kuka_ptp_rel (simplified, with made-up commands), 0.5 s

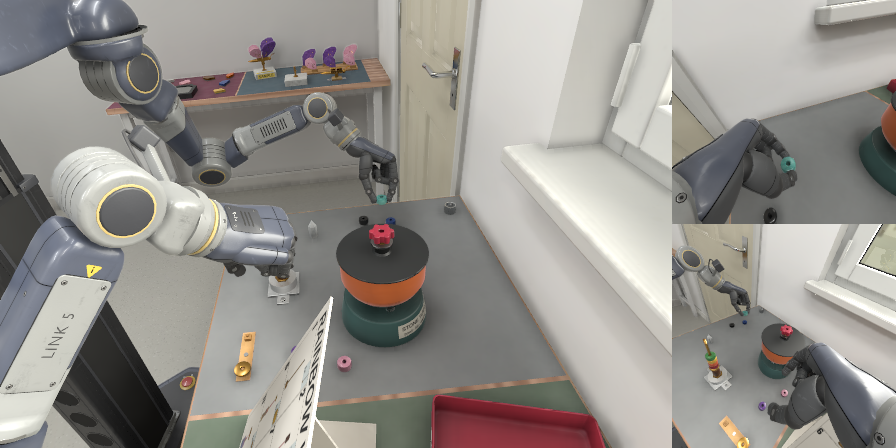R joints 50 50 -59 123 68 -91 30, 386 -79 243, -19 32 -93, 86 50 0, 29, tips 15 16 124, 15 77 125, 7 44 74, -10 40 66, -21 39 59. L joints 71 33 -58 93 52 -68 13, 527 300 105, 11 -48 -87, -98 -20 -1, 9, tips 15 -28 124, 15 -61 126, 7 -44 64, -10 -42 57, -22 -41 52. Torso joints 549. Base. Camera 562 -464 585, -15 80 -58, 99 13 -8

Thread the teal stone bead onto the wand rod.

R: PTP_REL {A1 0.01, A2 -0.07, A3 -0.07, A4 -0.04, A5 -0.08, A6 0.05, A7 -0.06}
R: GRIP(28.9)
L: PTP_REL {A1 4.05, A2 -1.80, A3 -1.75, A4 16.75, A5 7.85, A6 -15.53, A7 -2.79}
L: GRIP(0.0)
L: SET_thumb({thumb_x 1.0, thumb_y -2.1, thumb_z -0.9})
L: SET_index({index_x 1.0, index_y 2.2, index_z -1.1})
L: SET_ring({ring_x -0.9, ring_y -1.4, ring_z -1.2})
L: SET_little({little_x -0.4, little_y -1.0, little_z -0.9})
